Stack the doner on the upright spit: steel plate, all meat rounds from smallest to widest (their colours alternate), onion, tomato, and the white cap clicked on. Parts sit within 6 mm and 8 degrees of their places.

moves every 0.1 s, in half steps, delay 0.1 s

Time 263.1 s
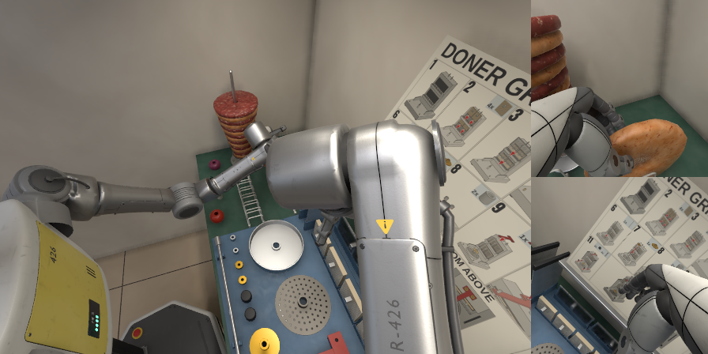C548 R532595309500600500589500546104t509490633i525612635m507613635r489613631e514581218 L507680453543589512527500404029t515472634i525427636m507427636r489425631e424672379

Lt501496500i500506499m500506499r500504500
Li500505500m500506500r500504500
Lt501496500i500504500m500505500r500504500
Lt500493498i499502499m500501499r500505500
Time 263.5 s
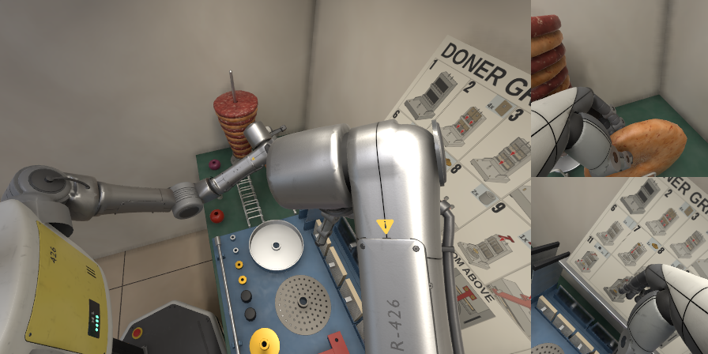C548 R532595309500600500589500546104t509490633i525612635m507613635r489613631e514581218 L507680453543589512527500404018t516468634i525434635m507434635r489431631e424672379

Lt502477492i498510496m500505497r500506500
Lt504463483i497517492m499509495
Lt505462481i497521491m499512494r500506498
Lt504463482i497522491m499513495r500507497
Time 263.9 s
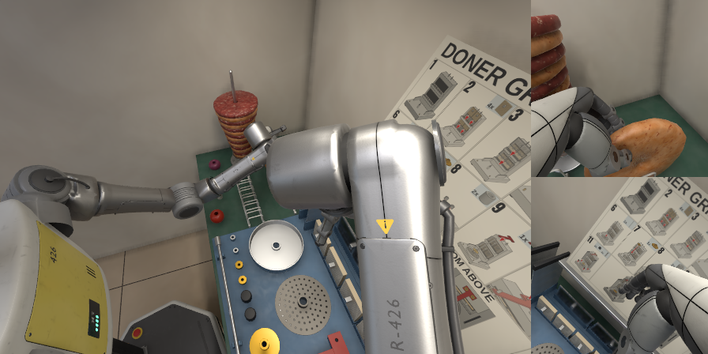C548 R532595309500600500589500546104t509490633i525612635m507613635r489613631e514581218 L507680453543589512527500404014t516465633i525435635m507434635r489435632e424672379

Lt504464483
Lt504464483r500506498
Lt504463482m500512494
Lt504463482
Lt504463482
Lt504463482
Lt503463482
Lt503463482
Lt503463482
Lt503463482
Lt503463482
L495480497t503463482
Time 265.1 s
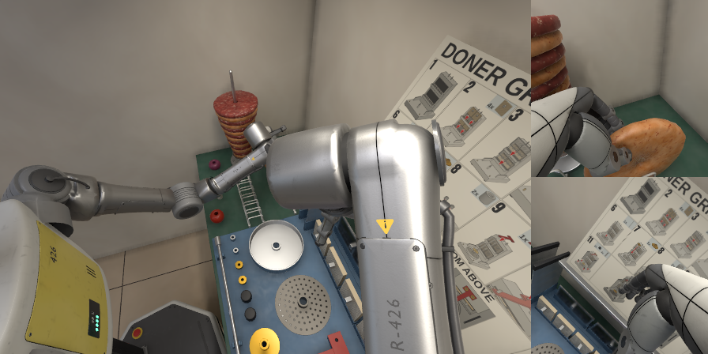C548 R532595309500600500589500546104t509490633i525612635m507613635r489613631e514581218 L507680453543589512527500404013t516464633i523435635m507435635r489436631e424672379

L491450495t503463482
L489414496t503463482e519472520
L484390496t503463482e525460525
L481390485506498501500t503463482m499511495e524464518
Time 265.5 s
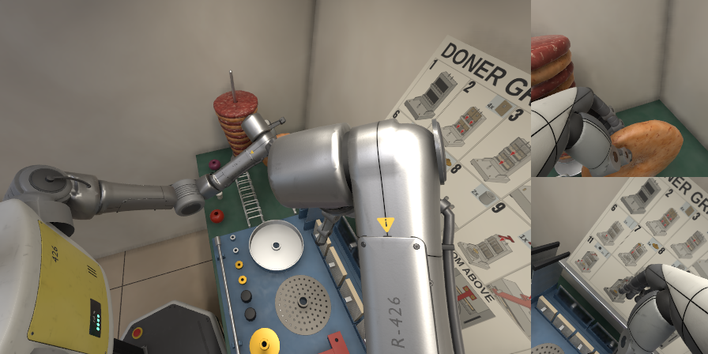C548 R533595309500600500589500546104t509490633i525612635m507613635r489613631e514581218 L506669453543589512527500404013t516465634i523435635m507436635r489436631e425670381

L482400467516498504500t502463482
L484424455527498508500t502463482
L486444447533498511500t502463482
L486458442536500513500t502463482
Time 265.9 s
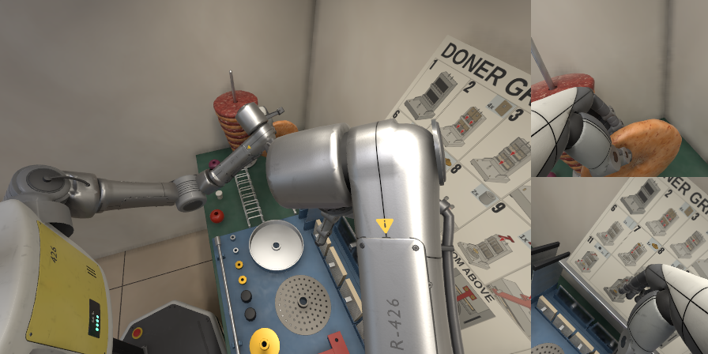C548 R532595309500600500589500546104t509490633i525612635m507613635r489613631e514581218 L502651446539589526528515405013t516464634i523435635m506436635r489437631e428666382

L485462441537500511500t502463482
L485462444537498511500t502463482i499522490
L484460446537498511500t501463482
L485460448538498514500t501463482
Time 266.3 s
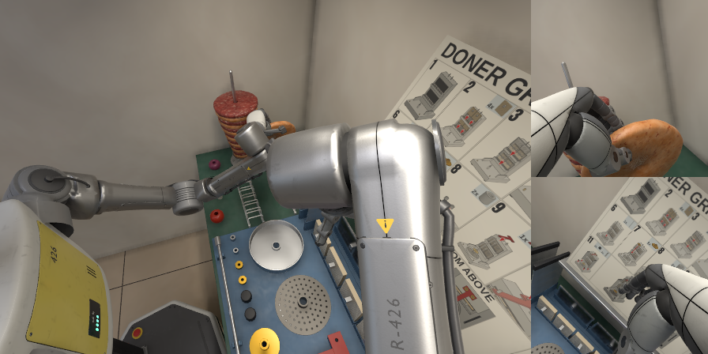C548 R532595309500600500589500546104t509490633i525612635m507613635r489613631e514581218 L499643435530582549526542413013t516464633i524435635m506436635r489436631e425670380

L486458451539500512500t501463483i497521491e492514489
L484458455537500511500t501463483i497520491r500506498e493512492
L484456459537498511500t501463483e491508500
L483454465539498512500t501464483e491510495
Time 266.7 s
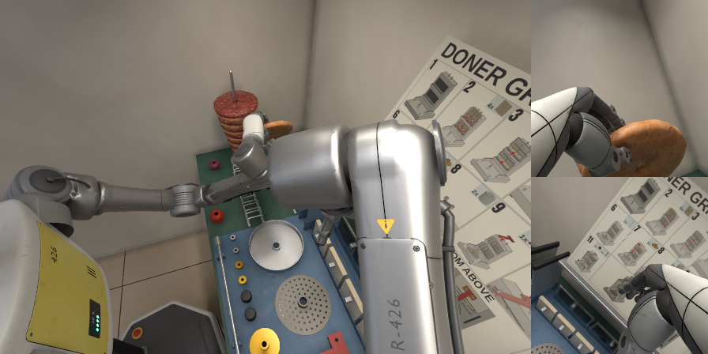C548 R533595309500600500589500546104t509490633i525612635m507613635r489613631e514581218 L496634426523568570522567429013t516464634i526435635m506435635r489436631e423673379

L482452467539498512500t501464482e488508500
L481450471539498512500t501464482
L481448476539498512500t501464483r500507497
L479446484539500512500t501464483
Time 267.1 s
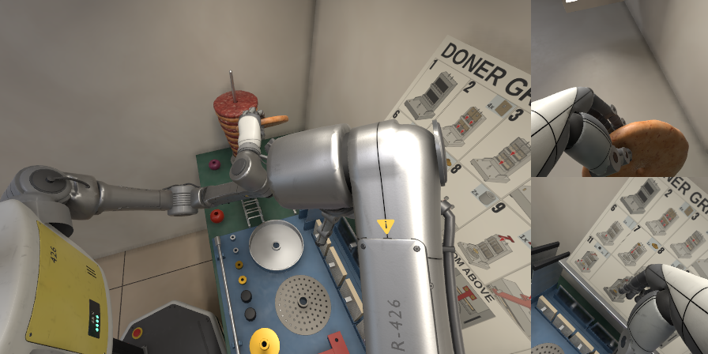C548 R533595309500600500589500546104t509490633i525612635m507613635r489613631e514581218 L492623420516547586515585450013t516464633i526435635m506435635r489435631e421674380

L479444488539500512500t501464483
L478440495539498512500t501464483
L479438500539498512500t501464483
L477436508539498512500t500464484e467470564
